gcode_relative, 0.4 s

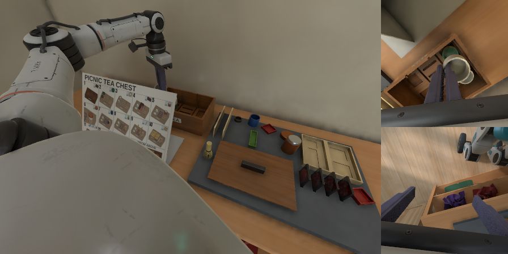R 251 -350 302, 0 0 -100, 0 100 0, 128. L 430 604 172, 0 0 -100, 8 100 0, 5. Base. Head 49 44. Camera 124 62 532, 47 54 -69, 75 -66 0

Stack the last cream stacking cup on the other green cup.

T1 G91 G1 X-0.7 Y-0.7 Z0.0
T2 G91 G1 X0.7 Y-0.5 Z0.1 A0.0 B0.0 C0.0 S0.3
M100 (base) 0.0 0.0 0.6
